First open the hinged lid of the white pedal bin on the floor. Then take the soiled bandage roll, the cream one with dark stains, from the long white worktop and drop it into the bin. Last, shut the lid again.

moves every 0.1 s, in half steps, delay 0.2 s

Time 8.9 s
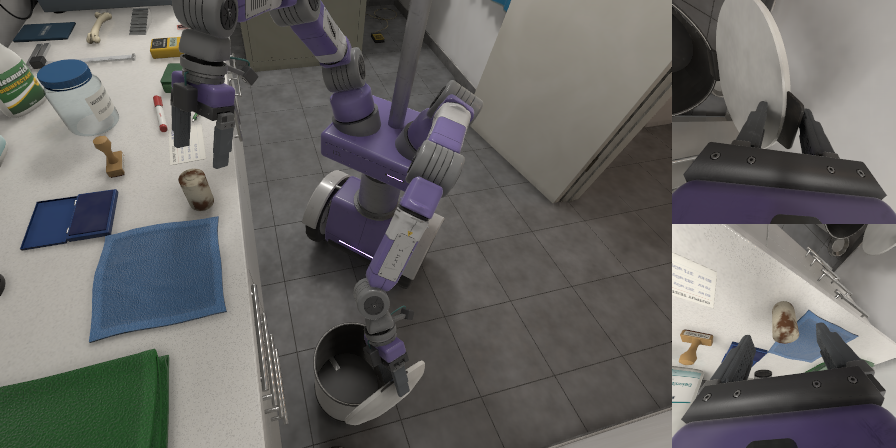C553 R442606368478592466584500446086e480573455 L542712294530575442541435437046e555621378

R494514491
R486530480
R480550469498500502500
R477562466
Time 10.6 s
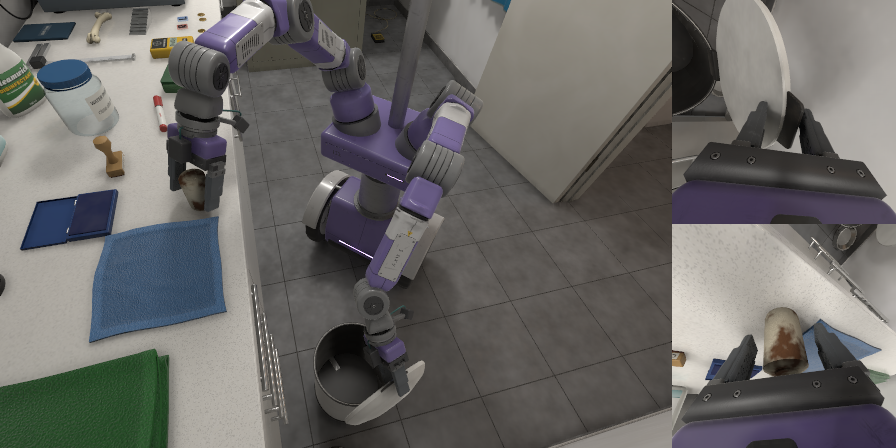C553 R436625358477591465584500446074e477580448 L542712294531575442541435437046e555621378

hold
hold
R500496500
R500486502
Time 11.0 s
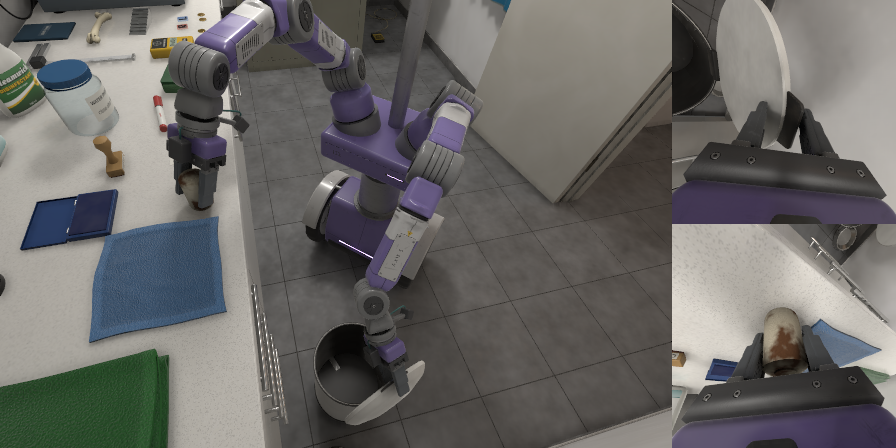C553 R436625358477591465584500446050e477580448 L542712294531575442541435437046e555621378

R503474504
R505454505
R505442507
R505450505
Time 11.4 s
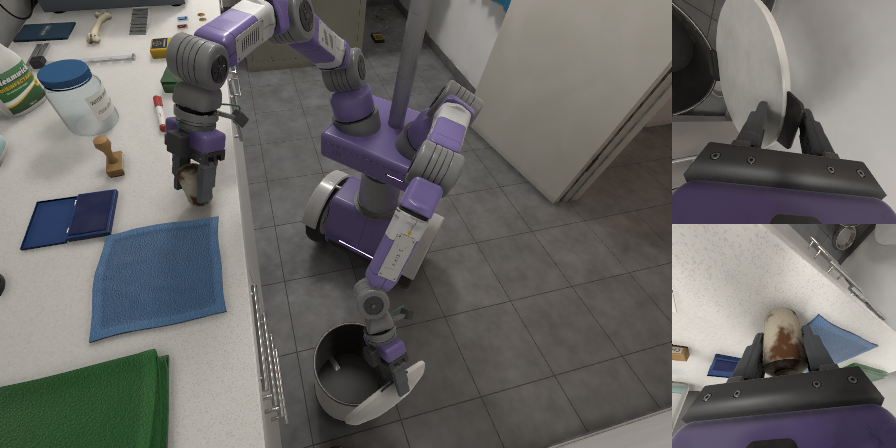C553 R436621359477591465584500446050e477580448 L542712294531575442541435437046e555621378

R503466504
R502484502
hold
hold
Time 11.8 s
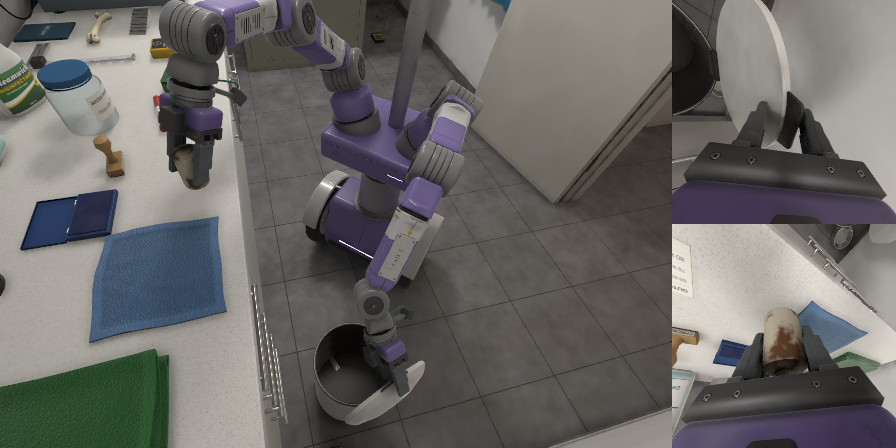C553 R437611360477591465584500446050e478581446 L542712294531575442541435437046e555621378

hold
R515498503502498498500
R534498508501496496500
R562502515501492496500
R583510519501488494500
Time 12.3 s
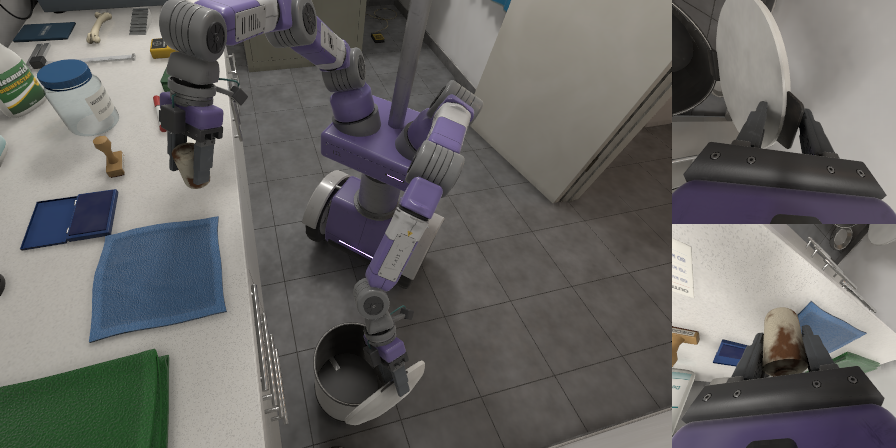C553 R438611360478591465584500446050e479580446 L542712294531575442541435437046e555621378

R597524518500488492500
R598540514500488490500
R591556507500488492500
R581568499499488492500
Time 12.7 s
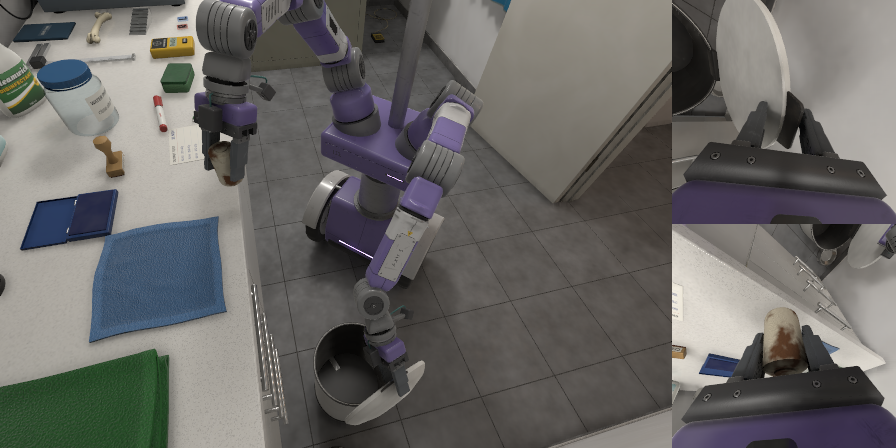C553 R455614364485592464588496453050e483571456 L542712294531575442541435437046e555621378

R573580490497490493500
R562588484497490493500
R551592478497490494500
R541594472495492495500
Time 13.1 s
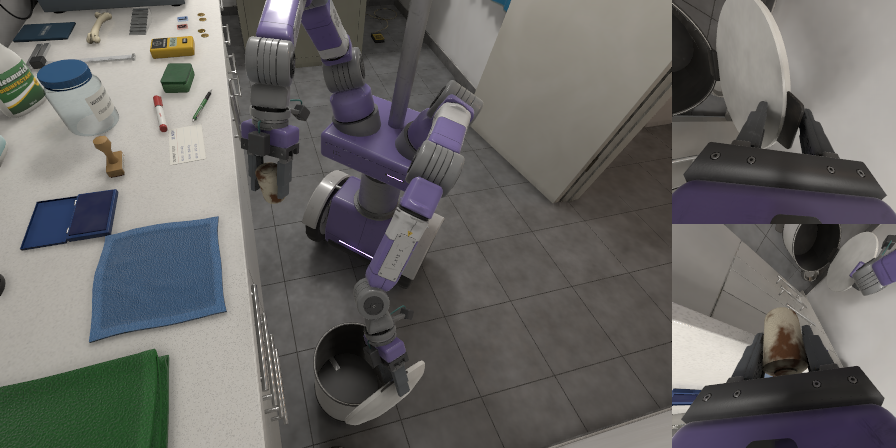C553 R471626364492592462591491460050e485568460 L542712294531575442541435437046e555621378

R537596469495492495500
R532598465493492497500
R528598464493494497500
R528598464493494497500
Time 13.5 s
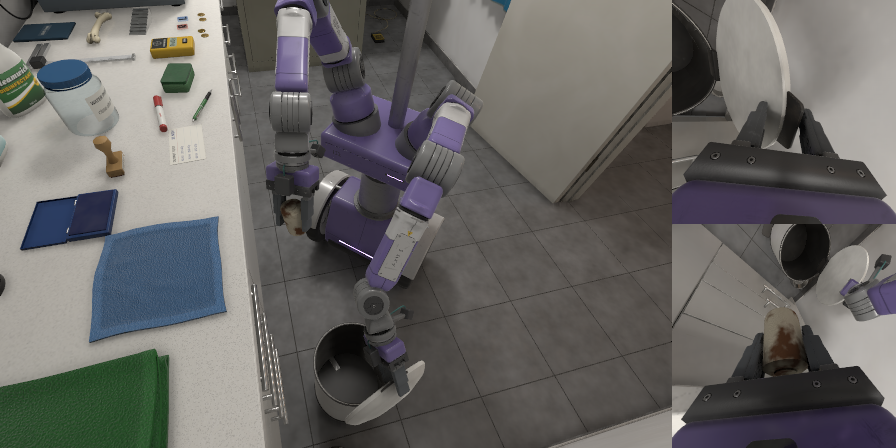C553 R483649358500591459593486467050e485572453 L542712294531575442541435437046e555621378

R528598464491494498500
R528598464491496498500
R528598464491496498500
R530596464491496498500
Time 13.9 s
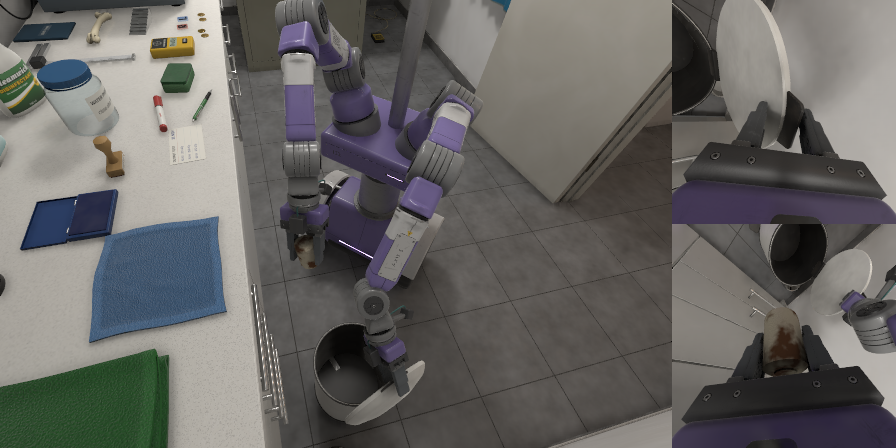C553 R489668351503589455594483472050e486581442 L542712294531575442541435437046e555621378

R532596465492496500500
R532596467492496500500
R537596469492496500500
R537596471492498500500
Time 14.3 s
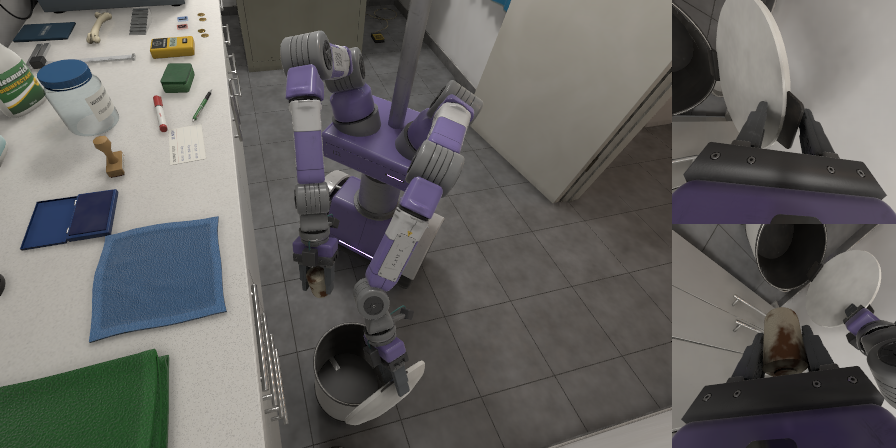C553 R496692342506586450595479476050e489595430 L542712294531575442541435437046e555621378

R539596470490498500500
R541594472490498500500
R540594474492498500500
R542596474492498500500
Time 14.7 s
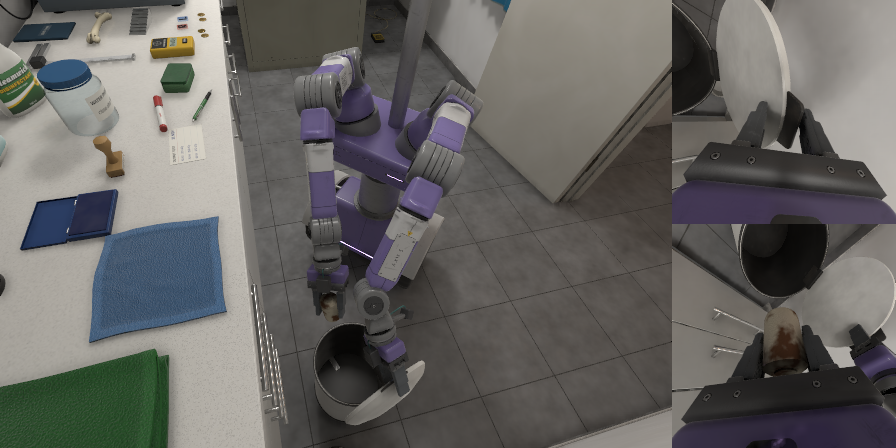C553 R504714335508583445595477480050e495612421 L542712294531575442541435437046e555621378

R540598474492498500500
R538596476492500500500
R533592480492500500500
R530586484492498500500
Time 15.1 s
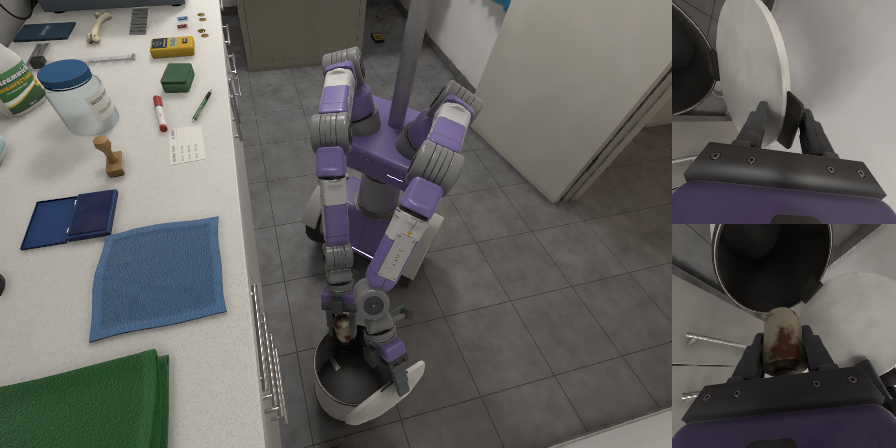C553 R512732331509580441595476482050e503634416 L542712294531575442541435437046e555621378

R519566490
R509542494496500501525
R503518495
hold
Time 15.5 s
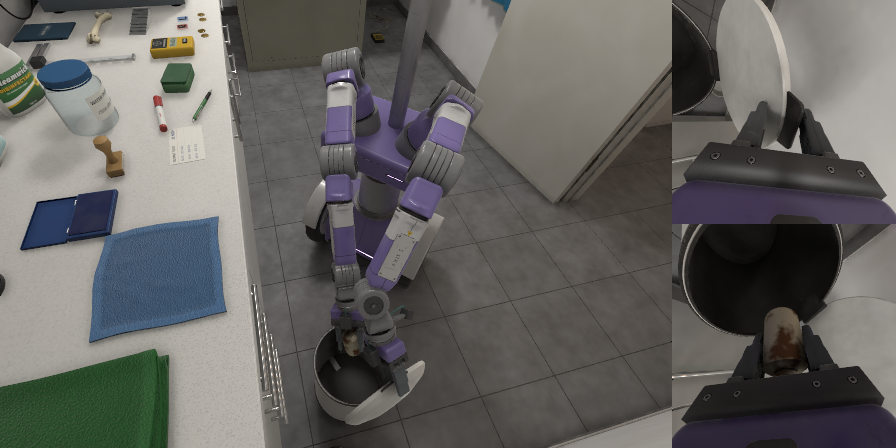C553 R520753327510576436595474485050e508658419 L542712294531575442541435437046e555621378

hold
hold
hold
hold
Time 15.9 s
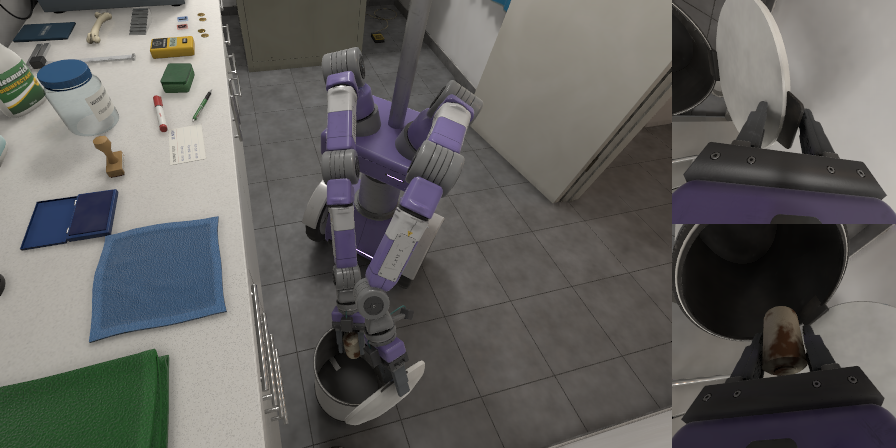C553 R520756326510576435596475485059e509662421 L542712294531575442541435437046e555621378

hold
hold
hold
hold
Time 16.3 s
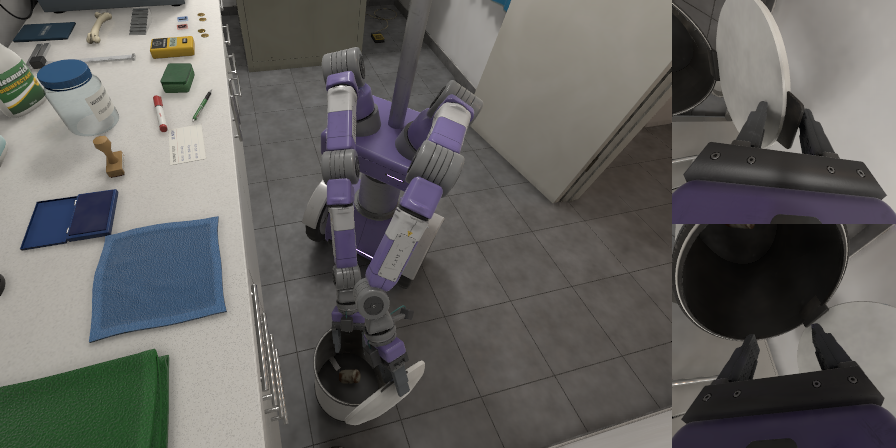C553 R520756326510576436596475485075e509662421 L542712294531575442541435437046e555621378

R491482508504500501500
R483458517509500502500
R472428524513502502500
R465410531517502503500
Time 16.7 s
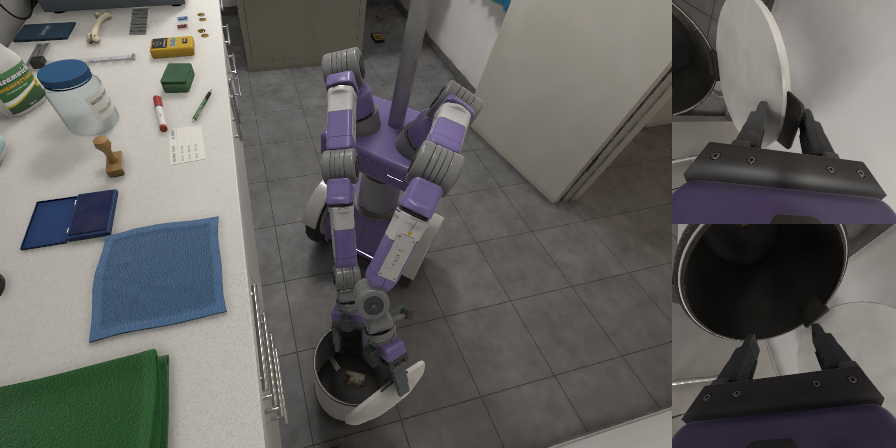C553 R519754327510577437596475484075e508659420 L542712294531575442541435437046e555621378

R463398529517502503500
R462398527517502503500
R459402530517504503500
R456404537515504505500
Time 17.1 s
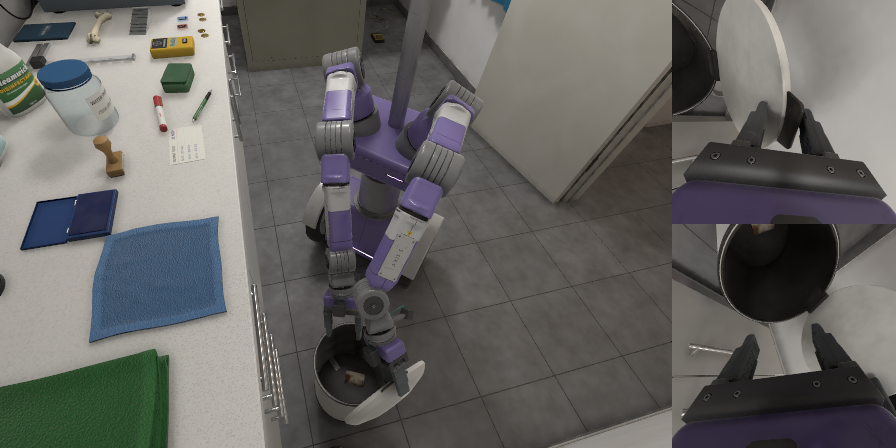C553 R513739332508582443596478481075e504633416 L542712294531575442541435437046e555621378

R452412548515502505500
R448420559513502504500e462408538
R445424563511504504500e462414544
R449420563511504504500 L498500500
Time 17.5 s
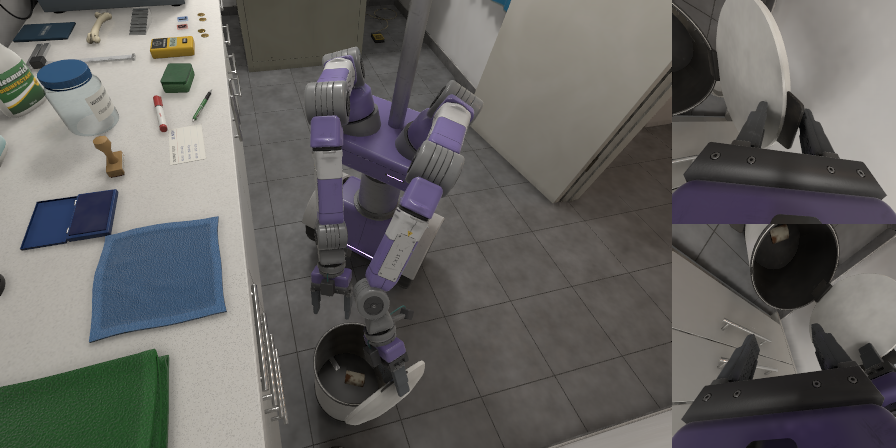C553 R503715341503589454596484477075e498610421 L542712294531575442541435437046e555621378

R456414555511504504500 L495498507
R458406547511504504500 L487498517500502498500e497488505
R463402542509504506500 L473498540
R466398535507504507500 L457500563498502500500
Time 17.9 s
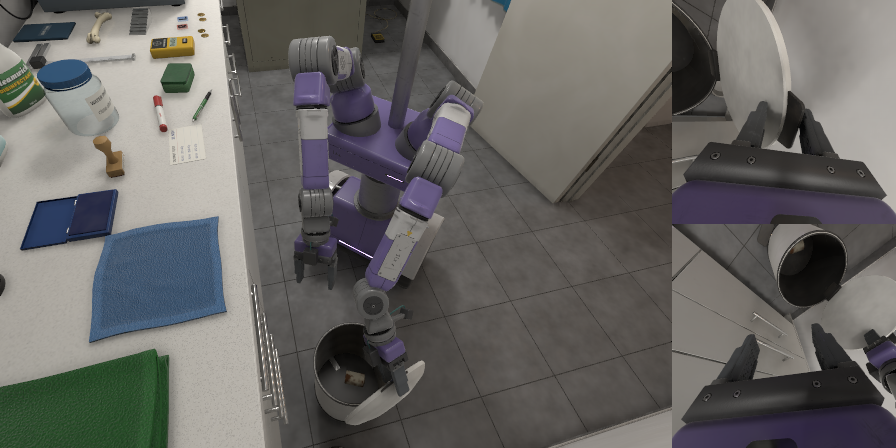C553 R493700353500591460596488473075e491592431 L542712294531576442541435437046e554621378

R468396533507504505500 L446504581498502502500
R467396529507504505500 L443512588498502502510
R470396526505504505500 L445522588498504502500
R472398526505504505500 L445532586496504501525
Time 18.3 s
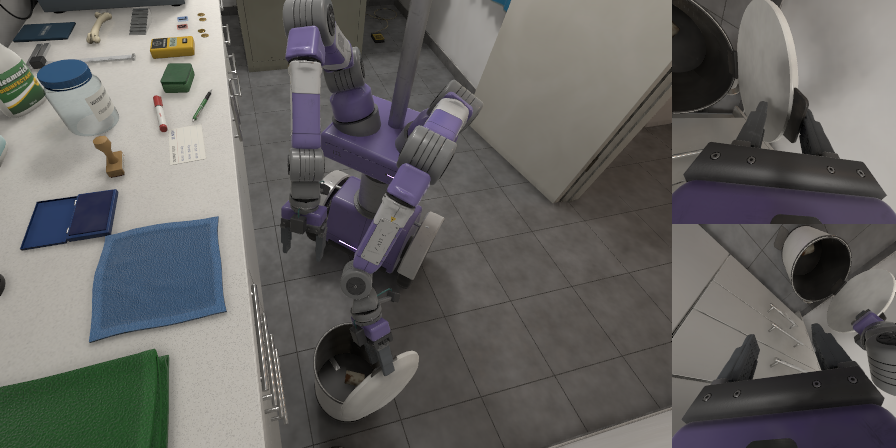C553 R484676362495594465595494469075e489578444 L533712307529575441540434437046e548615383

R475416521 L450546581489504498500e442522536
R482442514503502504500 L453558574485504495540
R491470506 L459568565482504493500
L462574558482504493521
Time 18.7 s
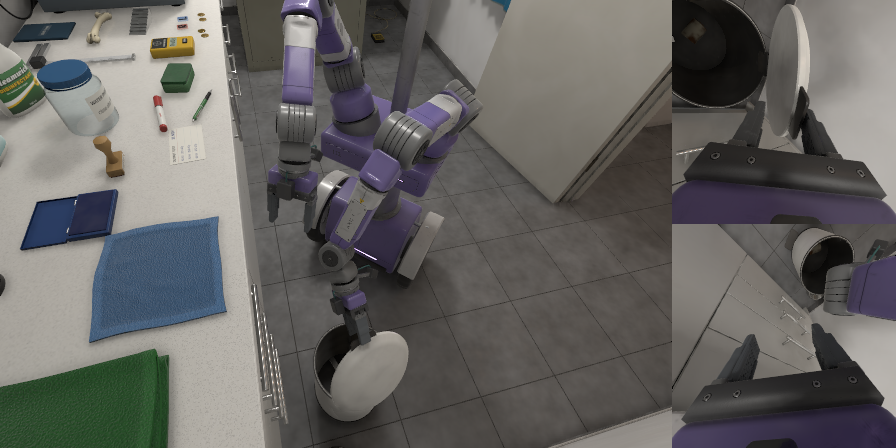C553 R478655368491595469594498467075e488570455 L521719325527572436539431439059e536614391

L467582551482504493500
L472588544482504493500
L478592537485502495500
L481590530487502494500
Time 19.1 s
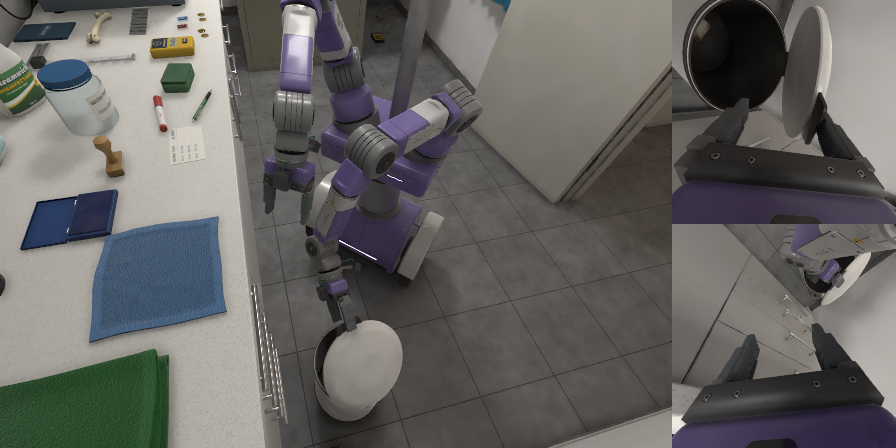C553 R477651369490595469594500466075e488569457 L513735338529562427533422447094e523631400

L488576521491504496500
L494560513
L497542505498502500500
L498528502
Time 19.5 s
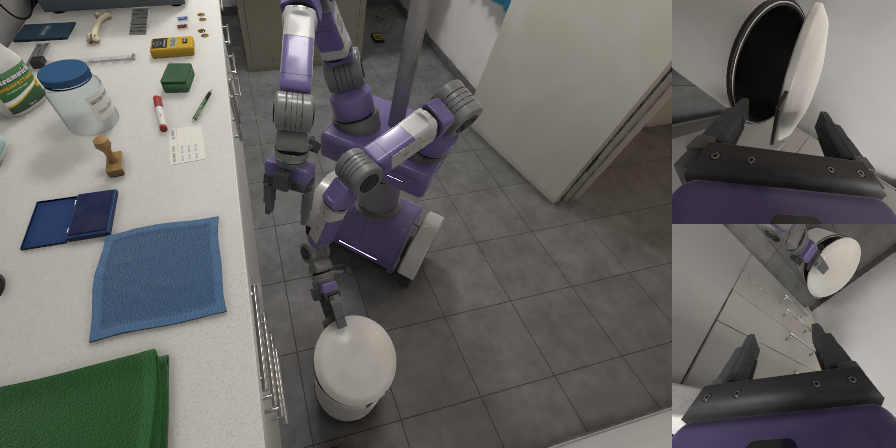C553 R477651369490595469594500466075e488569456 L509754345530553420528415455094e520656409

L500516500
L500510500500500500500
L500508500
L500510500
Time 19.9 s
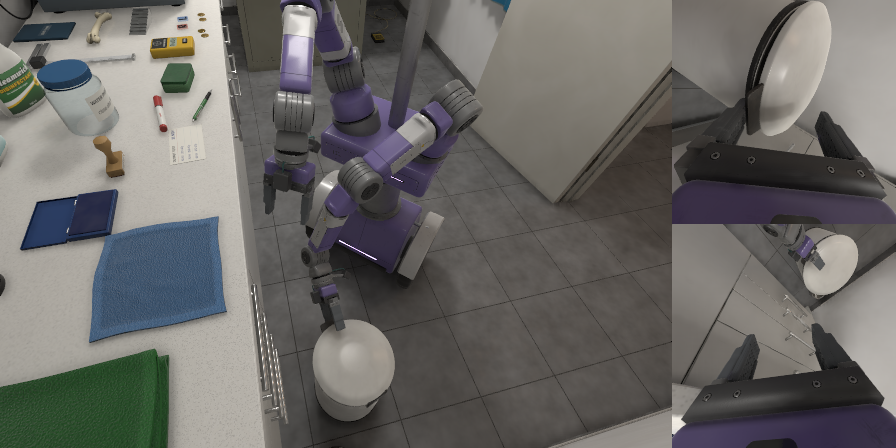C553 R477651369490595469594500466075e488569456 L508761346529552420528415456094e522664411

L500510500
L500508500
L497508505
L490508514
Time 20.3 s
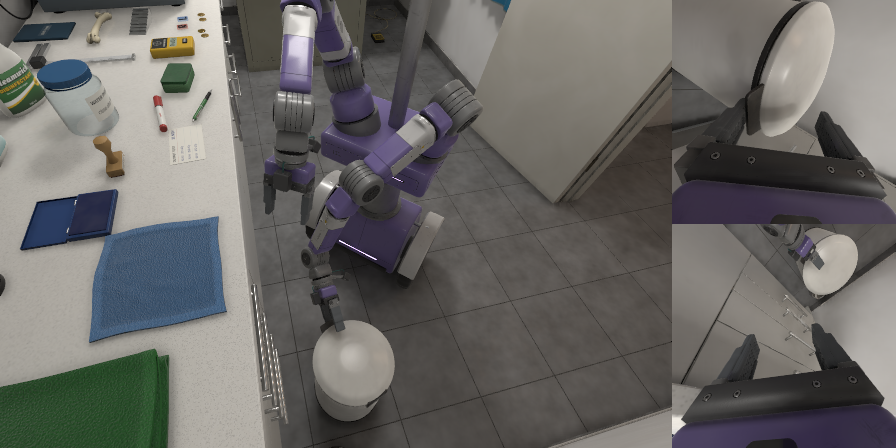C553 R477651369490595469594500466075e488569456 L508763346529552420528415456094e523667411

L481502528
L473490542
L469464549
L469440549
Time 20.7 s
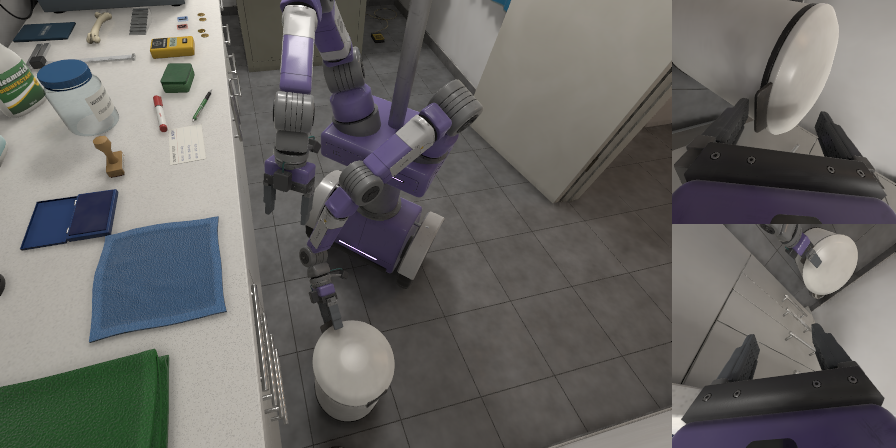C553 R477651369489595469594500466075e488569456 L506764349529552420528415456094e522669413

L473438542
L481452530e482448503
L490474514
hold
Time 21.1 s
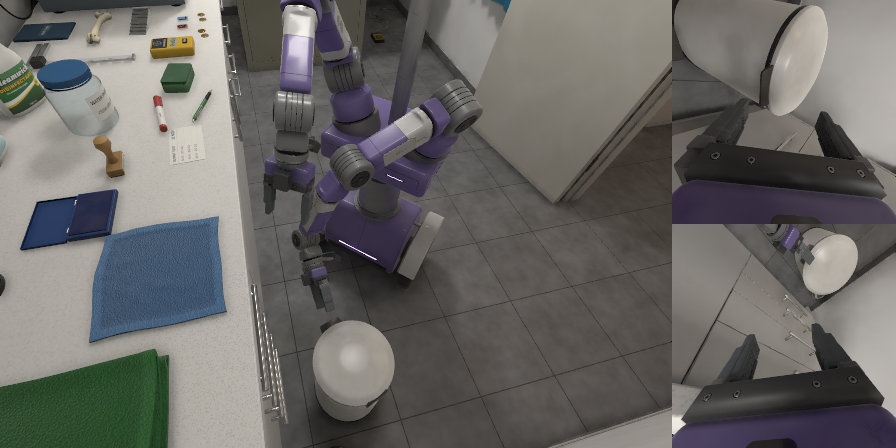C553 R477651369489595469594500466075e488569456 L500754359529552420528415455094e515657417

hold
hold
hold
hold
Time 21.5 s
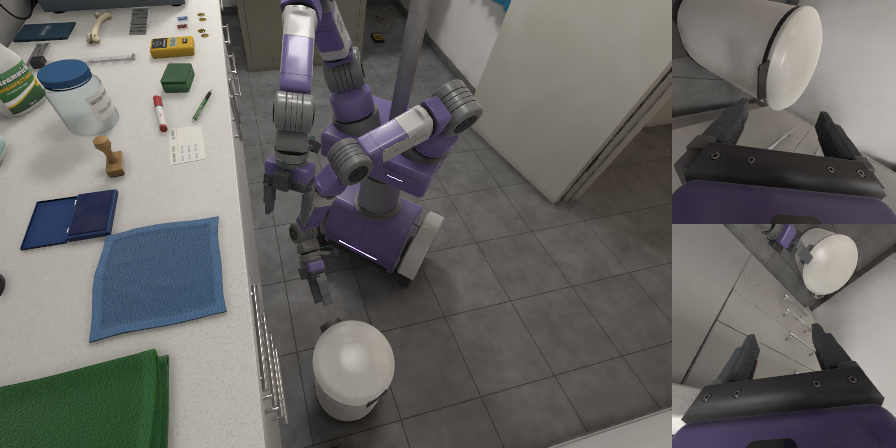C553 R477651369490595469594500466075e488569456 L499750361529552420528415455094e514653417

hold
hold
hold
hold
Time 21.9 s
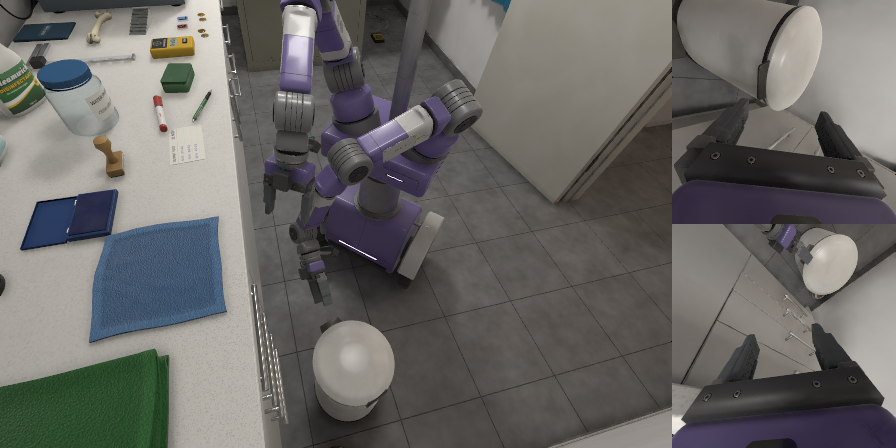C553 R477651369490595469594500466075e488569456 L499750361529552420528415456094e514653417

hold
hold
hold
hold
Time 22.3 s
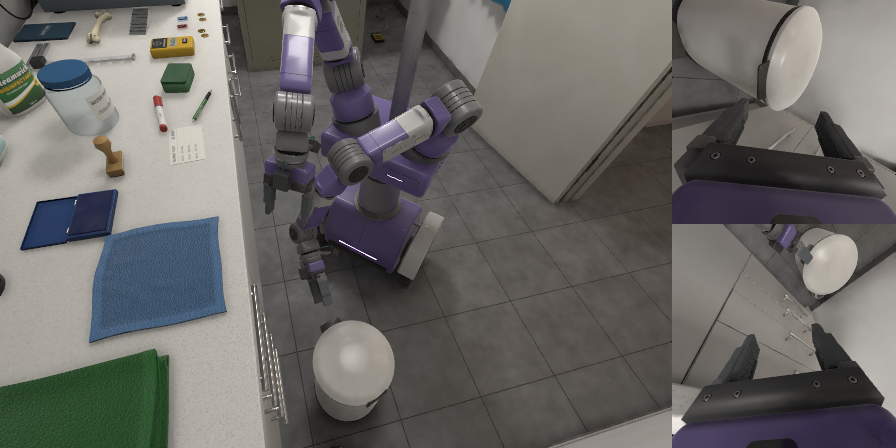C553 R477651369490595469594500466075e488569456 L499750361529552420528415456094e514653417

done
